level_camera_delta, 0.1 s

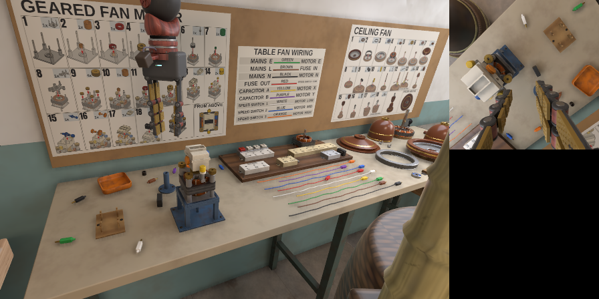R -136 208 599, 0 100 -1, -97 0 25, 38. Camera 459, 2 41 91, 100 -4 0

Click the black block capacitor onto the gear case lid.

R478530509500470501491
